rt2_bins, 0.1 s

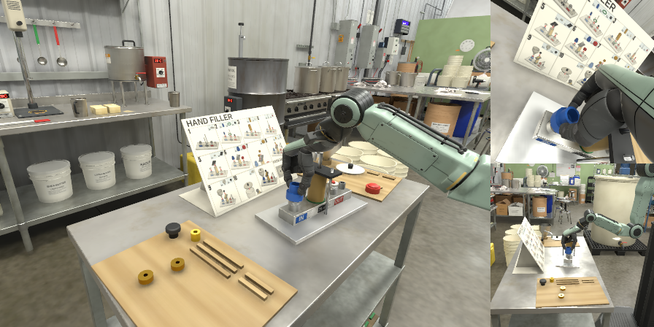R 554 66 117, 1 0 -100, 99 -17 1, 15, tips 20 32 149, 21 79 150, 8 54 76, -14 52 68. Base. Camera 121 613 437, 71 -60 -36, -64 -77 3

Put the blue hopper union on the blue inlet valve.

0 128 128 127 128 128 128 255 128 128 128 128 128 128 128 128 128 128 128 128 128 128 128
